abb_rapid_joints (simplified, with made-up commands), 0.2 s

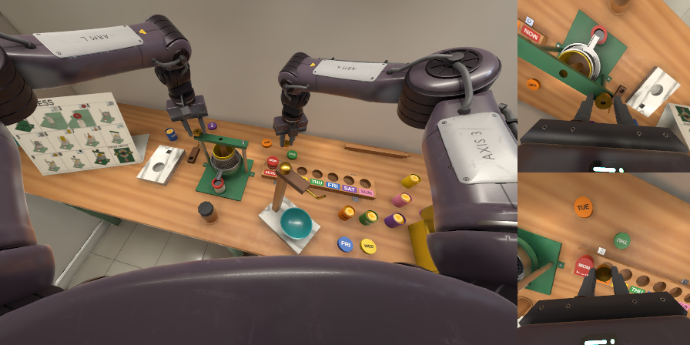R joints 100 16 -117 65 -71 18 -50, 597 -133 142, 0 0 -100, 17 -98 0, 27. L joints 111 24 -121 71 -76 25 147, 596 199 219, 0 0 -100, -22 98 0, 37. Torso joints 810. Base. Camera 128 -2 657, 54 -2 -84, -4 -100 0
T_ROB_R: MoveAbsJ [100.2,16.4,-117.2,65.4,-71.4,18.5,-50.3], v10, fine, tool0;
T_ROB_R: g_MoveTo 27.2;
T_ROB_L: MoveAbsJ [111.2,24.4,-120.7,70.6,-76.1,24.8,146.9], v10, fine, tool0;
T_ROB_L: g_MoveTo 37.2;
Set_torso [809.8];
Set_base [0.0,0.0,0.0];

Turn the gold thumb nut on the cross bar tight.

T_ROB_R: g_MoveTo 0.0;
T_ROB_L: MoveAbsJ [111.2,24.5,-120.6,70.8,-76.1,24.7,147.0], v10, fine, tool0;
T_ROB_L: g_MoveTo 0.2;
Set_base [0.0,-0.1,0.0];
